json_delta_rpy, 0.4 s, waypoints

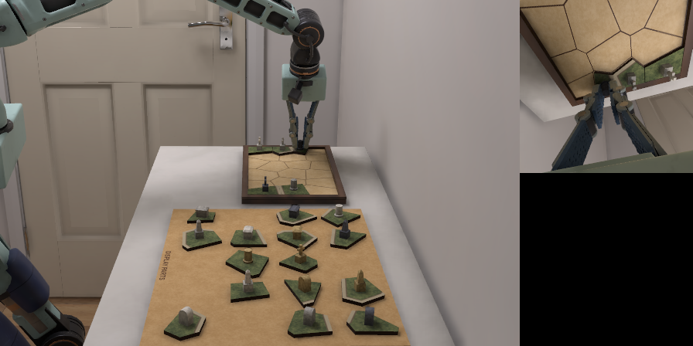R 694 241 45, 5 31 -95, -98 18 0, 12. Base. Camera 331 -1270 553, 16 92 -36, 99 -17 1

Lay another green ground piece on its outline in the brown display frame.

{"arm": {"position": {"x": 0.0, "y": -0.1, "z": 0.0}, "rotation": {"roll": 0.1, "pitch": 0.0, "yaw": 0.0}, "grip": 0.19}, "base": {"forward": -0.1, "left": -0.2, "turn_left": 0.0}}
